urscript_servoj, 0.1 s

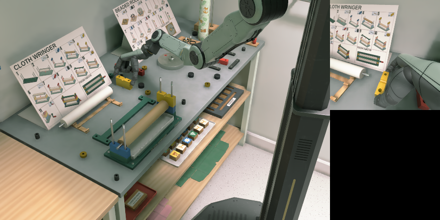R joints 46 35 47 45 -63 -29, 657 -348 42, 18 48 -86, 94 -35 0, 52, tips 19 5 149, 19 101 150, 8 53 84, -13 48 74. Torso joints 707. Base. Camera 112 1189 1119, 17 -77 -62, -98 -22 0
servoj([0.8031, 0.6148, 0.8250, 0.7799, -1.1015, -0.5042])
rq_move(139)
set_thumb([0.019, 0.005, 0.149])
set_index([0.019, 0.101, 0.150])
set_middle([0.008, 0.053, 0.084])
set_ring([-0.013, 0.048, 0.074])
set_torso([0.707])
set_base([0.000, 0.000, 0.0000])

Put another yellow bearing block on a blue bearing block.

servoj([0.8033, 0.6145, 0.8262, 0.7799, -1.1020, -0.5039])
rq_move(172)
set_thumb([0.020, 0.021, 0.149])
set_index([0.021, 0.085, 0.149])
set_middle([0.008, 0.053, 0.080])
set_ring([-0.013, 0.049, 0.071])
